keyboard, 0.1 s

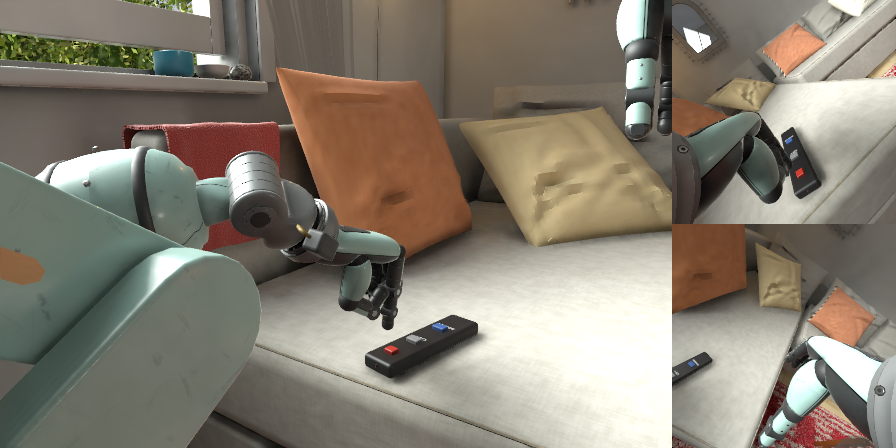R 255 8 406, 0 100 0, 60 0 80, 96, tips 15 -12 123, 21 106 124, 4 106 125, -13 107 122. L 51 226 517, 19 97 17, -75 25 -61, 0, tips 21 -44 80, 18 -46 124, 6 -43 74, -10 -40 66. Camera 284, -1 21 98, 100 3 0

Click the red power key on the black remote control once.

L> d1 f8 s1
